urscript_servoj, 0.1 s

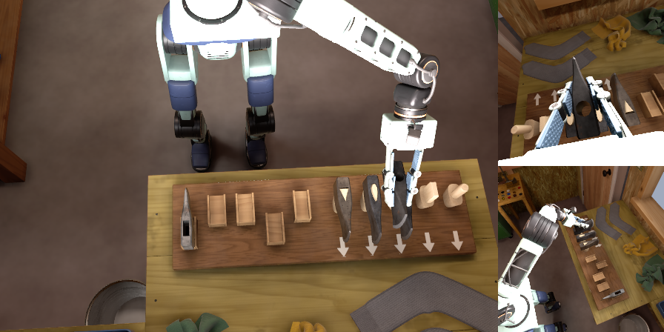R joints -19 51 46 100 -100 64 -64, 549 388 218, 72 -5 -69, 0 -100 7, 30. Torso joints 435. Base. Camera 844 41 1262, -35 2 -94, 6 100 0
servoj([-0.3374, 0.8919, 0.7970, 1.7379, -1.7538, 1.1173, -1.1216])
rq_move(200)
set_torso([0.435])
set_base([0.000, 0.000, 0.0000])

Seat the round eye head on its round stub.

servoj([-0.4380, 0.9516, 0.7893, 1.5905, -1.7331, 1.1376, -1.1540])
rq_move(255)
